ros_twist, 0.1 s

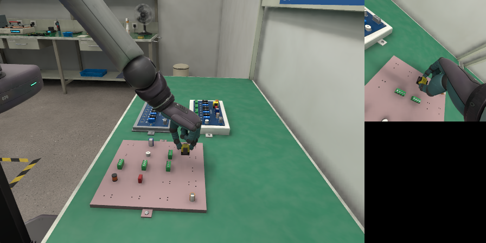R 632 -24 66, 0 0 -100, 100 0 0, 8, tips 15 29 124, 15 61 126, 7 44 64, -10 41 57, -22 41 52. Base. Camera 646 -589 422, -4 89 -45, 100 6 2

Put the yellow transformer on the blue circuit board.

twist: {linear: {x: -0.056, y: 0.244, z: -0.001}, angular: {x: 0.00, y: 0.00, z: 0.00}}
gripper: {position: 0.000}
thumb: {thumb_x: 0.000, thumb_y: 0.000, thumb_z: 0.000}
index: {index_x: 0.000, index_y: 0.000, index_z: 0.000}
middle: {middle_x: 0.000, middle_y: 0.000, middle_z: 0.000}
ring: {ring_x: 0.000, ring_y: 0.000, ring_z: 0.000}
little: {little_x: 0.000, little_y: 0.000, little_z: 0.000}
cmd_vel: {linear: {x: 0.000, y: 0.000}, angular: {z: 0.00}}
